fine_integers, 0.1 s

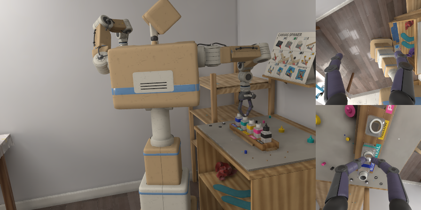R 342 -480 143, 0 1 -100, -50 86 0, 11, tips 0 -14 146, 0 13 146. L 455 280 451, 0 0 -100, 0 -100 0, 126, tips 0 75 146, 0 -74 147. Base. Camera -1441 -237 679, 96 16 -24, 15 -99 -8
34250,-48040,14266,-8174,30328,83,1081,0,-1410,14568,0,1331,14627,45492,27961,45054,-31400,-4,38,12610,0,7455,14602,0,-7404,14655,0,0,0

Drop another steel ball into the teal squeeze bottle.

34355,-47942,14185,-8174,30321,84,0,0,-636,14263,0,34,14126,45486,27954,45043,-31410,-5,23,12610,0,7455,14602,0,-7404,14655,-10,-8,3
